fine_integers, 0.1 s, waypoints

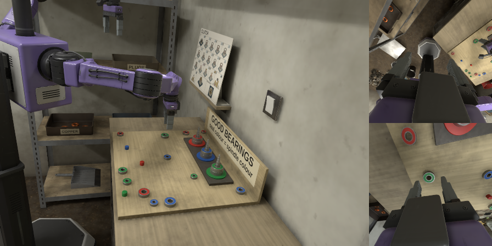R 497 -364 948, 0 0 -100, -59 -81 0, 52. L 492 51 1316, 0 0 -100, 0 -100 0, 94. Base. Camera -412 -1122 1481, 74 54 -40, 62 -78 11
49720,-36425,94793,29853,-9692,54,5245,49189,5078,131644,31416,-4,6,9400,0,0,0

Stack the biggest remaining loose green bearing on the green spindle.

49278,-35247,91350,29881,-9640,58,5245,49197,5032,131593,31414,-3,8,9400,-1,0,-1
